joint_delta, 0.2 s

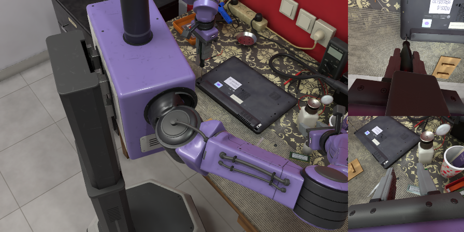R joints 111 58 38 103 3 -35 87, 511 -169 178, 20 79 -58, 97 -24 0, 42. L joints 90 81 74 138 50 95 -138, 342 265 165, 0 0 -100, 23 -97 0, 23. Torso joints 785. Base. Camera -107 -685 1096, 21 59 -78, 94 -34 -1

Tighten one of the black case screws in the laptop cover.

R498500501499500500499500 L484500515500497501914477 B500500500
